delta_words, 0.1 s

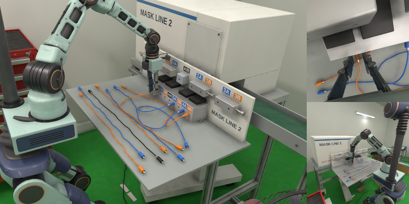R 29 645 1321, 7 100 5, 55 0 -84, 30. Base. Camera 696, 2 48 88, 100 -5 0

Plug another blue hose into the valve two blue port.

R left 1 up 3 tipaway 0
